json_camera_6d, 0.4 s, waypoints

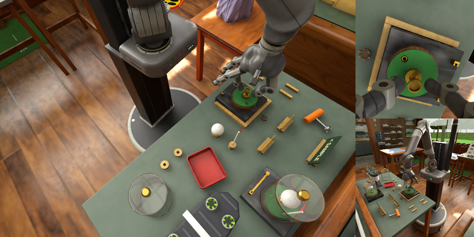R 237 -100 654, 0 46 89, -85 -46 24, 26, tips 0 -26 176, 30 106 171, 0 23 178, -30 104 171. Base. Camera 1501, -8 -47 -88
{"arm": {"position": [0.237, -0.100, 0.654], "rotation": [-0.521, 0.757, -0.393, -0.853, -0.460, 0.245], "gripper": 0.026, "thumb": [0.000, -0.026, 0.176], "index": [0.030, 0.106, 0.171], "middle": [0.000, 0.023, 0.178], "ring": [-0.030, 0.104, 0.171]}, "base": [0.000, 0.000, 0.000]}

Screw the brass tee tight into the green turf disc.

{"arm": {"position": [0.237, -0.101, 0.654], "rotation": [-0.386, 0.814, -0.435, -0.923, -0.337, 0.189], "gripper": 0.028, "thumb": [0.000, -0.026, 0.176], "index": [0.030, 0.123, 0.158], "middle": [0.000, 0.024, 0.178], "ring": [-0.030, 0.124, 0.158]}, "base": [0.000, 0.000, 0.000]}
